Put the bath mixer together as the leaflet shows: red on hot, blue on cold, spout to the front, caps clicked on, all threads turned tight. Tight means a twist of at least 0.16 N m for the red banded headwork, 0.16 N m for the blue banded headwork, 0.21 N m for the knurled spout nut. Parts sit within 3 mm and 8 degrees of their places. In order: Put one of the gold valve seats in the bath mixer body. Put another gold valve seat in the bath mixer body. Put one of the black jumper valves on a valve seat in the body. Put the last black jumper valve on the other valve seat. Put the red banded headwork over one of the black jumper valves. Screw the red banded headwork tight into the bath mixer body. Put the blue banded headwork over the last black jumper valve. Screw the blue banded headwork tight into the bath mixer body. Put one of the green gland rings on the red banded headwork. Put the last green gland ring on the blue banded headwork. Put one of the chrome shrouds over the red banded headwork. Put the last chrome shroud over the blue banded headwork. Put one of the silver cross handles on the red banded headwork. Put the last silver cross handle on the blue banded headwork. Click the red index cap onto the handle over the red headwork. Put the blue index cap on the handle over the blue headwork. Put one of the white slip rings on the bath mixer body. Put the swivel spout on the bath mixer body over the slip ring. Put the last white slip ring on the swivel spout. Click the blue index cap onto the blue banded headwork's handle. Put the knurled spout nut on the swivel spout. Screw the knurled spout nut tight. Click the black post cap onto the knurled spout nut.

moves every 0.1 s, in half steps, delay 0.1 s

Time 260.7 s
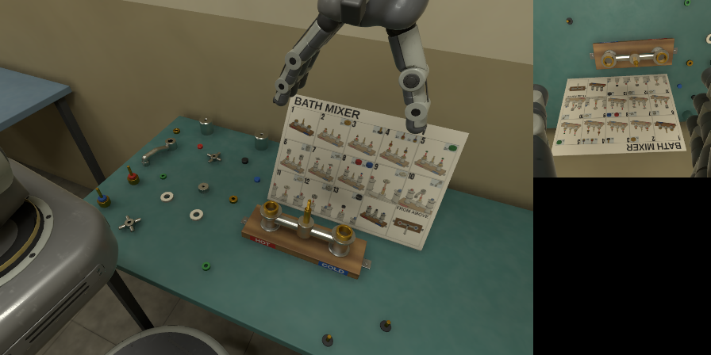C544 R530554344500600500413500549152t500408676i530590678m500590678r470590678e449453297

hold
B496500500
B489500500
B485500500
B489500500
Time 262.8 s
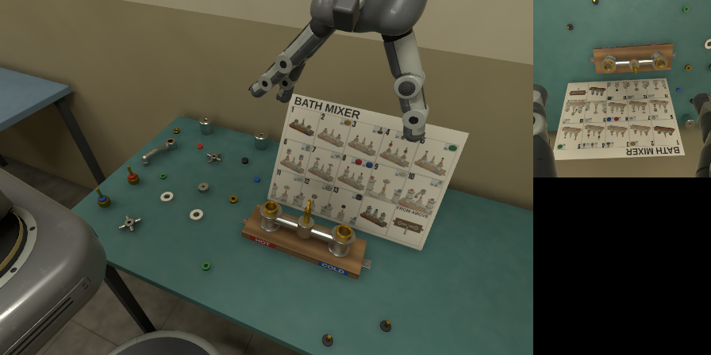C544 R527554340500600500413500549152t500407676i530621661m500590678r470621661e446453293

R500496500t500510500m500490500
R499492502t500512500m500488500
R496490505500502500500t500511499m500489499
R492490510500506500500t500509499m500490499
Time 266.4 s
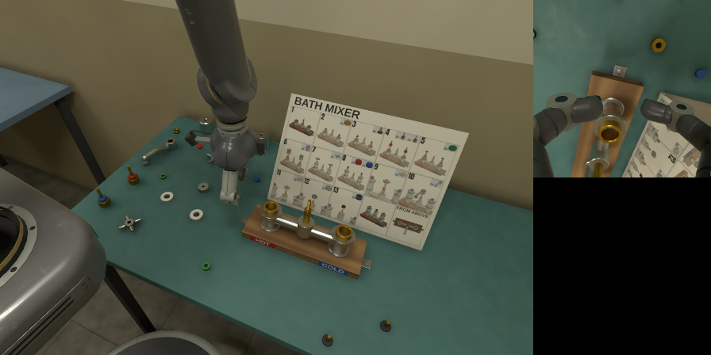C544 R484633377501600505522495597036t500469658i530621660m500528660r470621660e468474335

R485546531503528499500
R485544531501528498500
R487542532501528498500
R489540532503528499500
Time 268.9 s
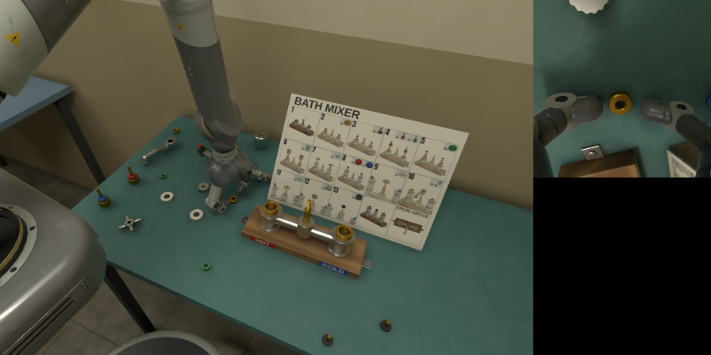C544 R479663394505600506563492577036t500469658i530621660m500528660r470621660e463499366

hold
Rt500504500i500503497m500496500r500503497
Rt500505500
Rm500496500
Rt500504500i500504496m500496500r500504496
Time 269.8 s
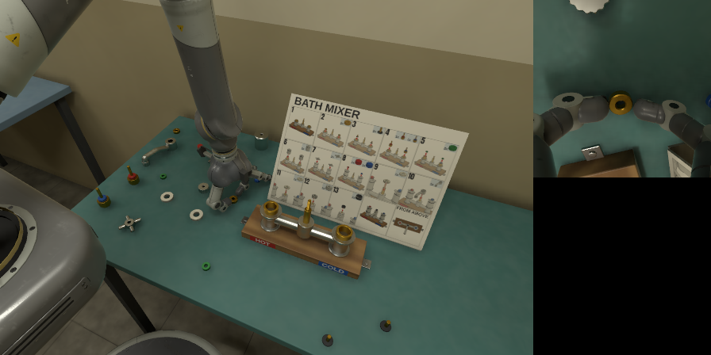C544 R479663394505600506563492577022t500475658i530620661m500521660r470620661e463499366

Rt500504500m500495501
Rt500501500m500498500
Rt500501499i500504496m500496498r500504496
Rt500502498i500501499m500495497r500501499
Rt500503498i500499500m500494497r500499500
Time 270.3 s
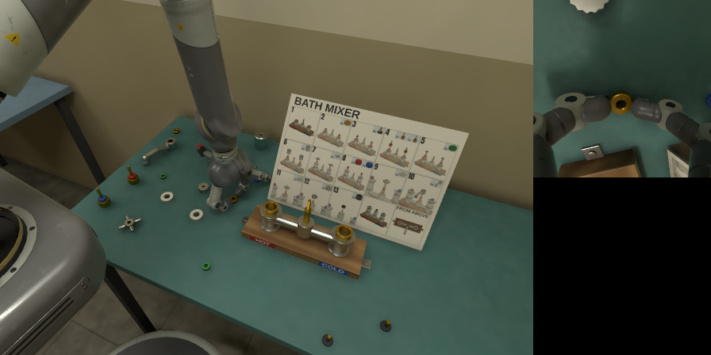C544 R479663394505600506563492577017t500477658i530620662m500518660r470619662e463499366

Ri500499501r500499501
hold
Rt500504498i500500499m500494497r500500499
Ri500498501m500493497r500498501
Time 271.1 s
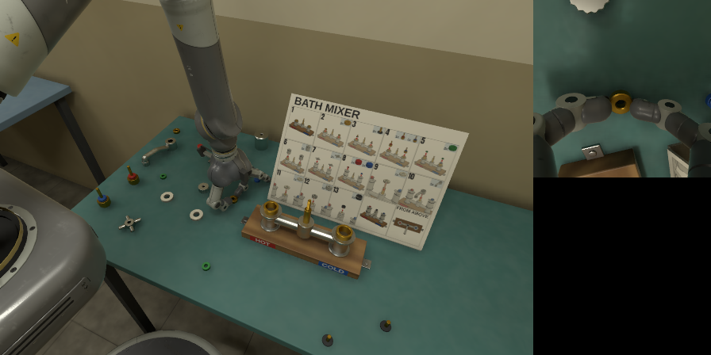C544 R479662394505600506563492577016t500478658i530613666m500518660r470613666e462499365

R501478498500496500500i500492505r500492505
R503472488500484500500i500492505r500492505
R506468474500472500500i500492504r500492504
R515460463500460500500
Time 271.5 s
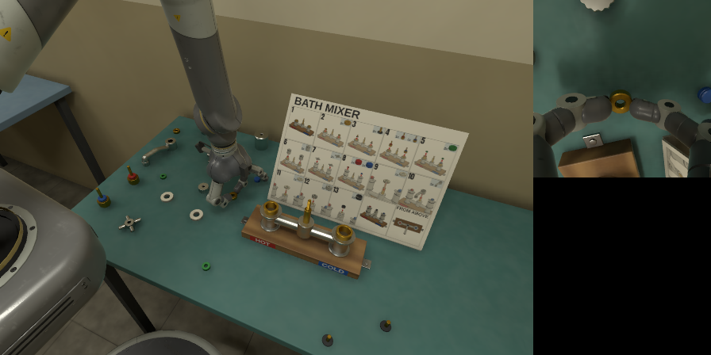C544 R479657392505600507557492582016t500478658i530602673m500517660r470602673e464492360

R519454452500448500500i500496502r500496502
R525448448499444502500i500496502r500496501
R530446447499444502500
R535446451500446500500
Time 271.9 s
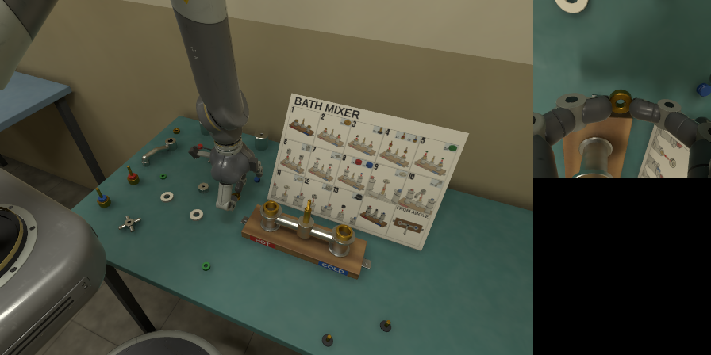C544 R484646382502600508520492598016t500478658i530596676m500517660r470595676e472483343

R540446456499450502500
R546446460497454501500
R555450464499456502500
R557462476499464502500
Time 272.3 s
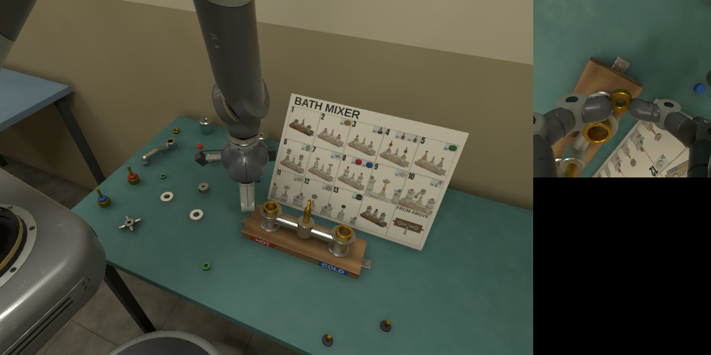C544 R493634372499600508481492598016t500478658i530595677m500517660r470594676e480477321

R556478484500474500500
R542496493500484500500
R526508500499492502500
R513508501
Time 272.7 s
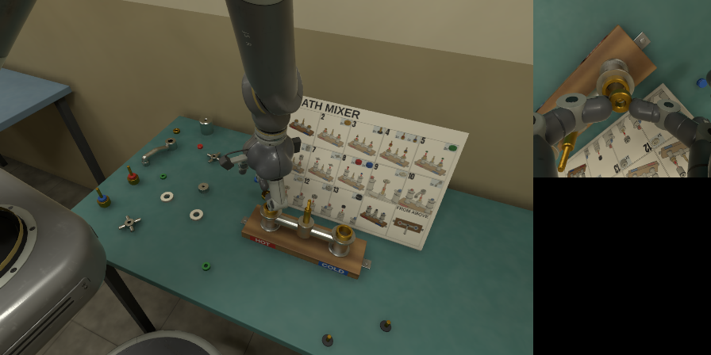C544 R504630369497600507464492593015t500478658i530595677m500517660r470594676e486479314

hold
hold
R498500499501500498500
R500500500
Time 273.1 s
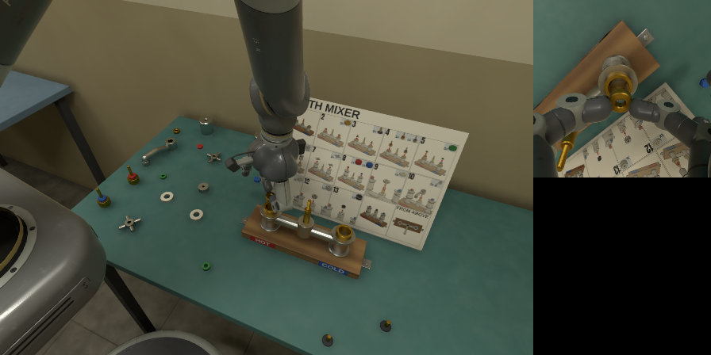C544 R505631369497600507463492593015t500478658i530595677m500517660r470594676e486479314

R500502500
R500508500498500499500
R502516501496500499500
R503524503495500496500
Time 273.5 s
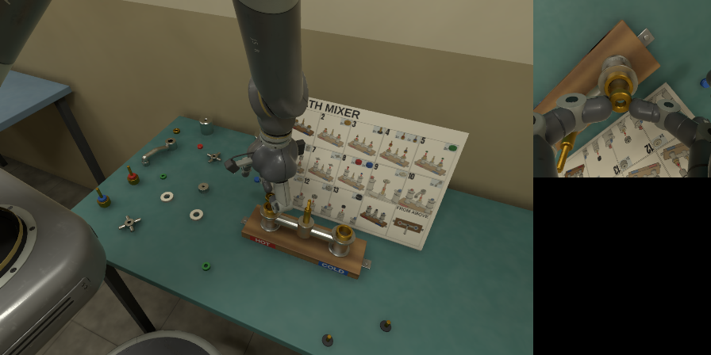C544 R505632369498600507463493593015t500478658i530595677m500517660r470594676e486480316

R501526503493500495500
R499522502495500496500
R500514500
hold
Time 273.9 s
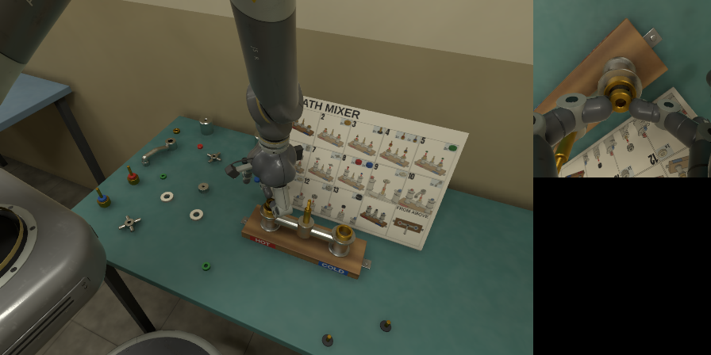C544 R505638369500600503463497593015t500478658i530595677m500517660r470594676e486483322

hold
hold
R499500502
hold
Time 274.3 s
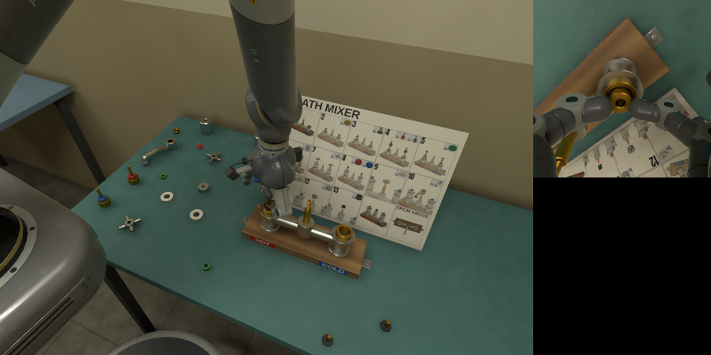C544 R505638369500600503463497593015t500478658i530595677m500517660r470594676e486483323

R500502500
hold
R500502500
R500504500
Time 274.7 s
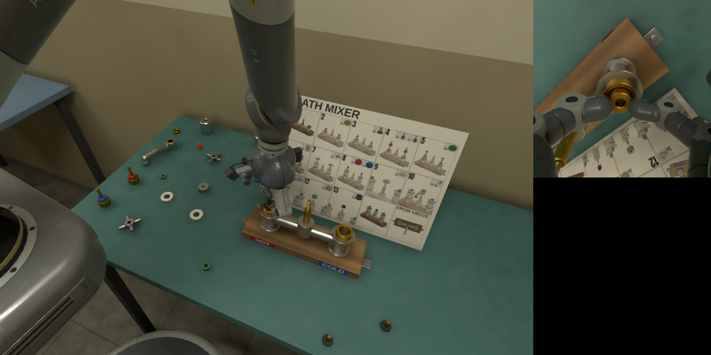C544 R505638369500600503463497593015t500478658i530595677m500517660r470594676e486483323

R500504500
R500504500
hold
hold
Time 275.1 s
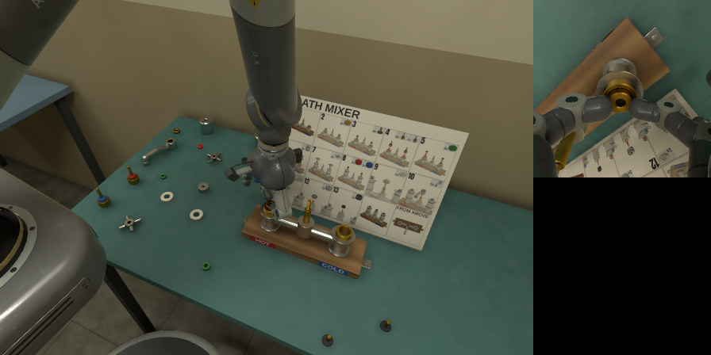C544 R505639369500600503463497593015t500478658i530595677m500517660r470594676e487483323

hold
Rt500504498m500495497
Rt500500499m500499500
Rt500498500m500502500
Rt500497500m500503500
Rt500495500i500502499m500506500r500502499
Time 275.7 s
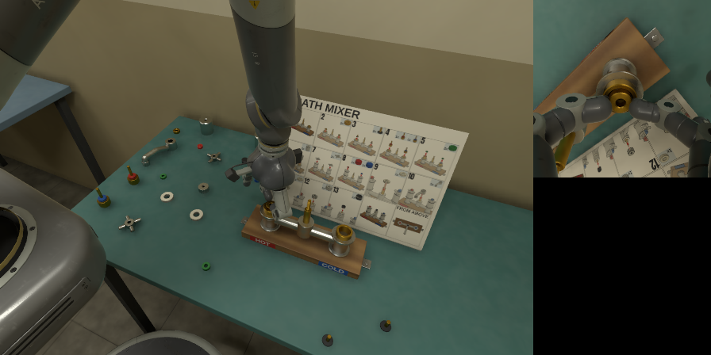C544 R505639369500600503463497593017t500477658i530595677m500517660r470594676e487483323

Rt500494500i500516491m500508500r500516492
Rt500496500i500520488r500519490
Ri500520487r500522487
Ri500515490r500516489
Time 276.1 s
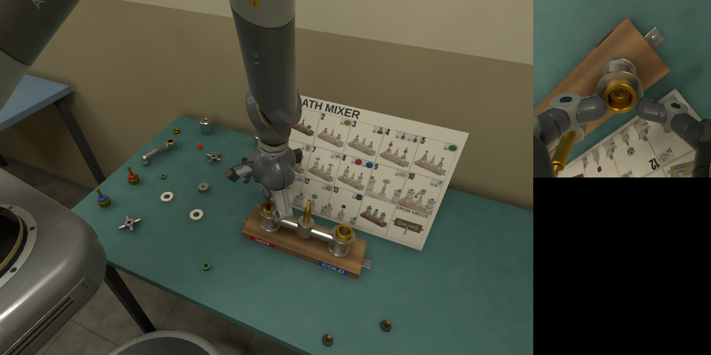C544 R505639369500600503463497593029t500472658i530610668m500525660r470609668e487483323

Ri500510492r500511491
Ri500507494r500506495
Ri500503497r500504497
Ri500505496
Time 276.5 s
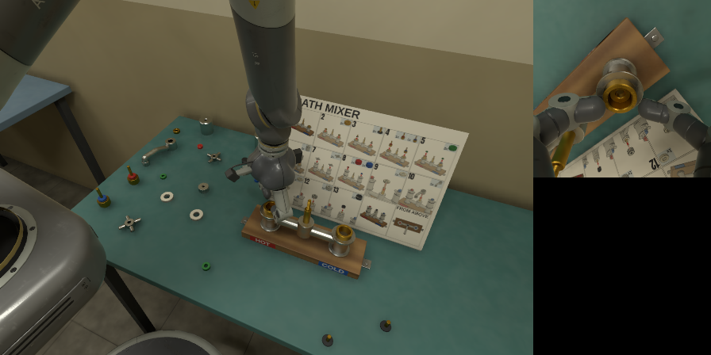C544 R505639369500600503463497593031t500471658i530620661m500526660r470622659e487483323

Ri500505496
Ri500505496
R500494500r500501499
R500486500i500501499
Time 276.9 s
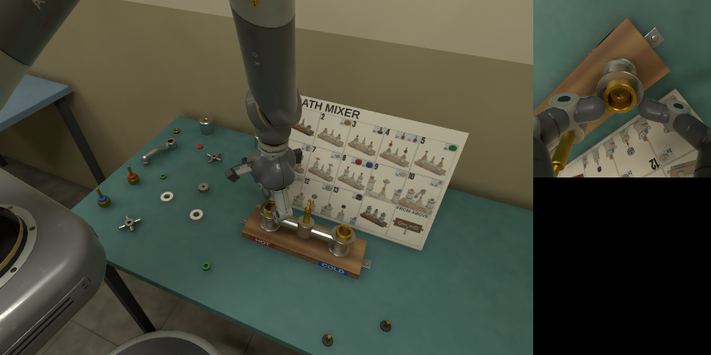C544 R505639369500600503463497593031t500471658i530624658m500526660r470623658e487483323

R493480506
R484476519500498500500
R470480537500496500500t500498500m500503500
R456488556500494500500
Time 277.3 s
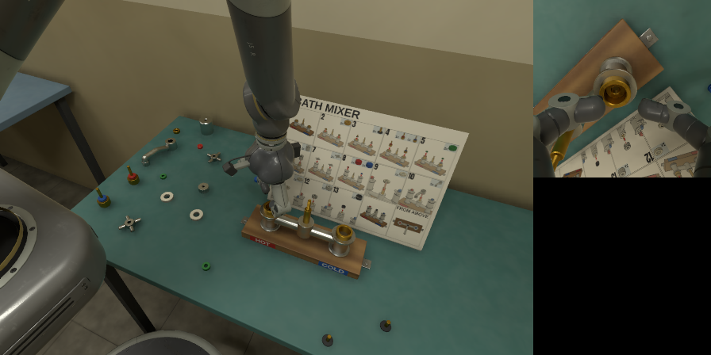C544 R503634372500600503462497592031t500471658i530625657m500526660r470623658e483480324

R446496569500494500500
R439502577501494503500e486512546
R436506578501492503500e487518549
R438510578502492501500e482520555
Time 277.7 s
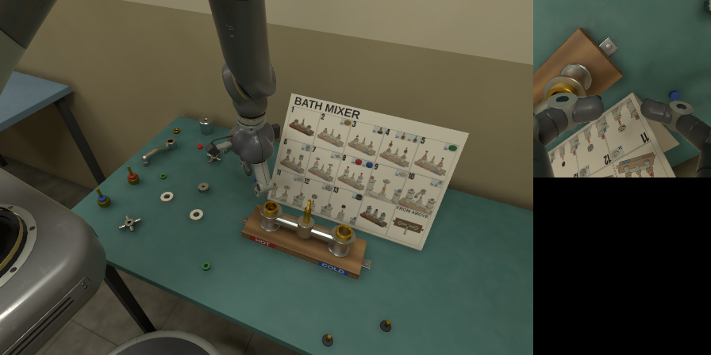C544 R490634388499600504458496590036t500470658i530625657m500529661r470623658e479482334

R435512580502492501500e479522556
R435514580502492501500e478526556
R438514578502492501500e475528557
R438516578502494501500e475530557
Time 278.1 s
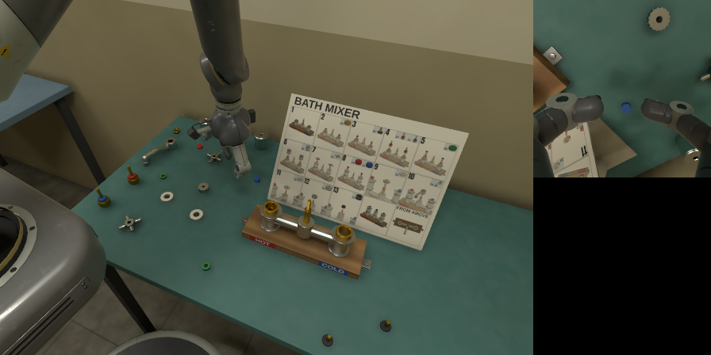C544 R476637406499600504452496588036t500470658i530625657m500529661r470623658e474488347

R436516578502492501500e476532555
R436518578502492501500e474536554
R438518578502492501500e470538553
R438518578502492501500e469540550
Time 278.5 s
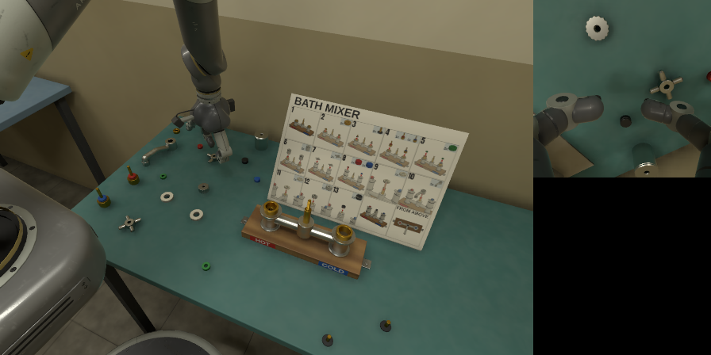C544 R462641424498600504447495585036t500470658i530625657m500529661r470623658e468497360

R436518578502492501500e467542549
R436518578502494501500e466544547
R438518578502494501500e464548546
R438520578504492501500e463550543
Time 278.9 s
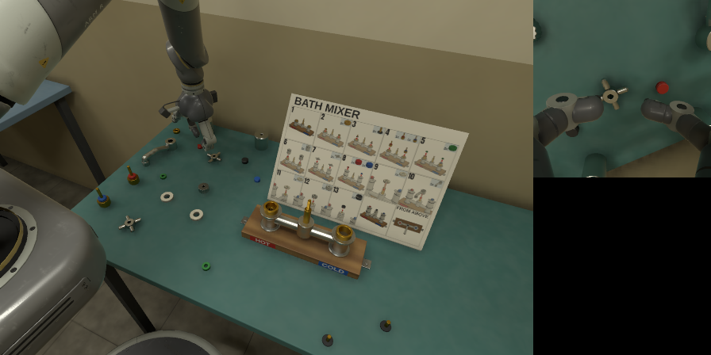C544 R449644439497600504443495582036t500470658i530625657m500529661r470623658e463504369

R436520578504492500500e459552542
R437518576503492499500
R439518577502492501500
R441520577502492501500
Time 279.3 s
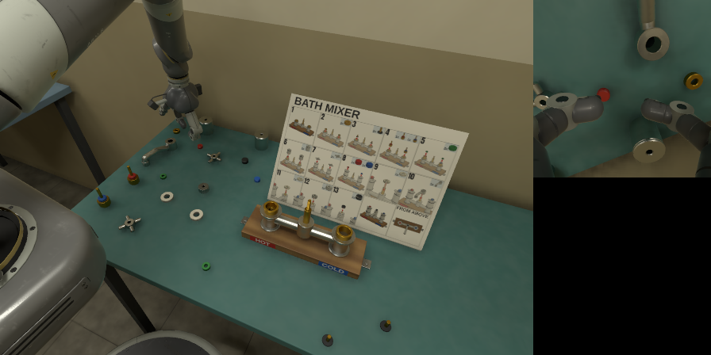C544 R434649459496600505438494578036t500470658i530625657m500529661r470623658e451521381

R446520571504494501500
R453518558504494501500
R466516542
R479516526
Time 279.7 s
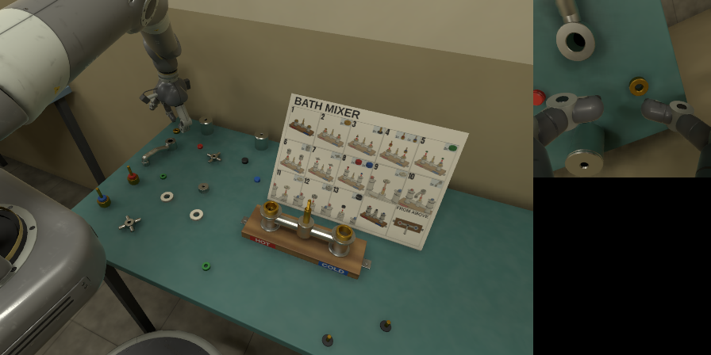C544 R422654474495600505434493575036t500470658i530625657m500529661r470623658e440536387

R490512513
hold
hold
hold
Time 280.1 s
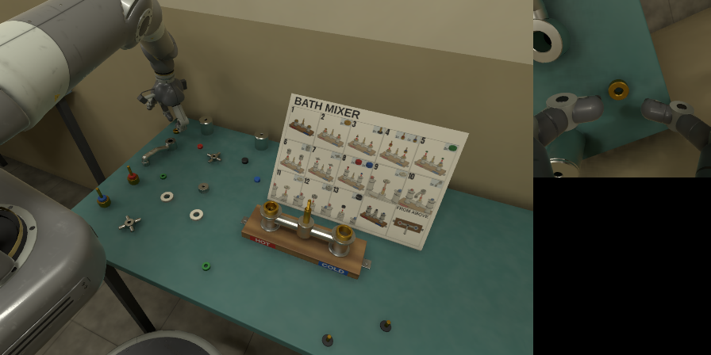C544 R420656476495600506434492575036t500470658i530625657m500529661r470623658e438538387

R500500500500498500500
hold
hold
R500506500
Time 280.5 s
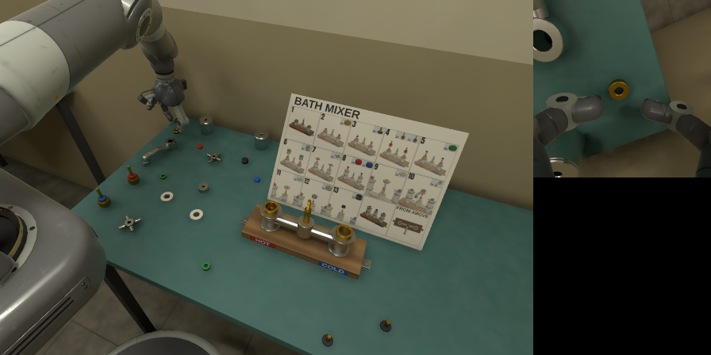C544 R420656476495600506433492574036t500470658i530625657m500529661r470623658e438538387

R500516500
R500526500
R500530500
R500524500
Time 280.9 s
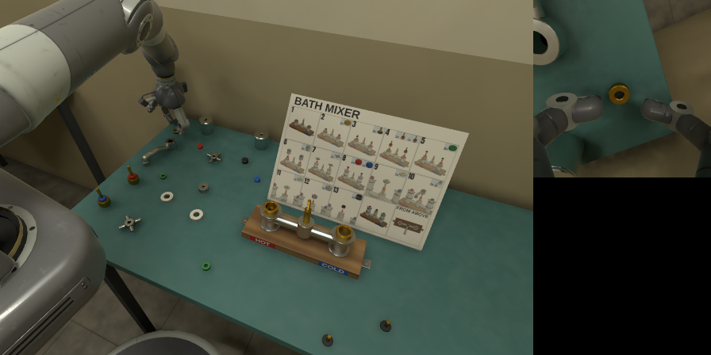C544 R420660476495600505433493574036t500470658i530625657m500529661r470623658e437543388

R500516500
R500506500
hold
R500500500
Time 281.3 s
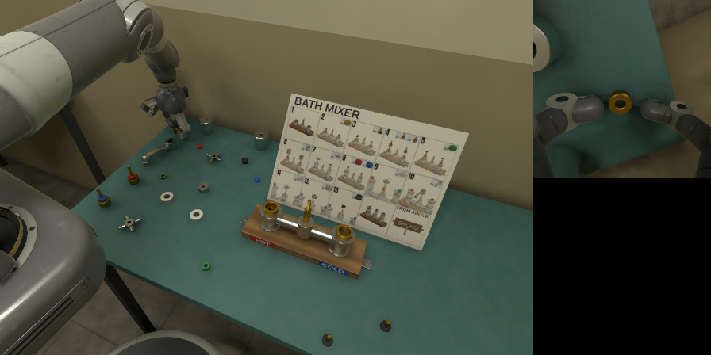C544 R420663476495600505433492574036t500470658i530625657m500529661r470623658e437544388

Rt500506500m500495500
hold
Rm500494500
Rt500503500m500494500
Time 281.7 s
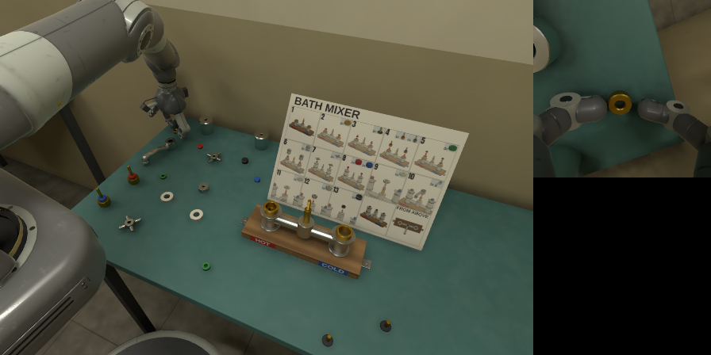C544 R420663476495600506433492574026t500475658i530625657m500524660r470623658e437544388

Rt500502500m500494500
Rt500502500m500494500
Rt500503500m500494500
Rt500500499m500499500
